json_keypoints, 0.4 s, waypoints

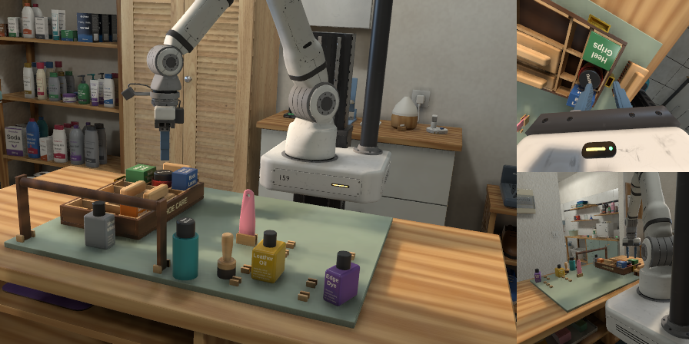R 400 -288 121, 0 0 -100, -88 -47 0, 37. Base. Camera 1525 320 440, -92 -30 -27, -32 95 5
{"arm": {"points": [399.8, -288.3, 241.3, 425.2, -275.0, 121.3, 374.5, -302.0, 121.3]}, "base": [0.0, 0.0, 0.000]}

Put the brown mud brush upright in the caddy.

{"arm": {"points": [323.6, -291.2, 219.7, 352.4, -292.1, 99.7, 294.9, -290.8, 99.7]}}
